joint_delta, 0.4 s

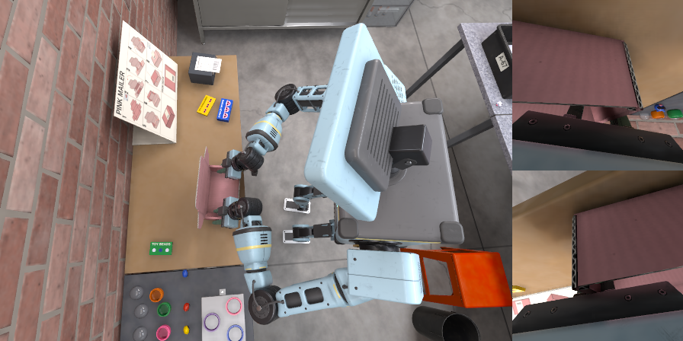R joints 56 28 -67 108 11 -82 67, 503 -107 28, 62 0 -79, -2 100 -1, 9. L joints 71 25 -85 106 16 -89 80, 498 96 30, 61 12 -78, -3 99 13, 36. Torso joints 470. Base. Camera 388 207 1092, -3 -29 -96, -100 -7 6

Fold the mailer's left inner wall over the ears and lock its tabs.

R499500499500494498502491 L495513509509502518505479 B500500500
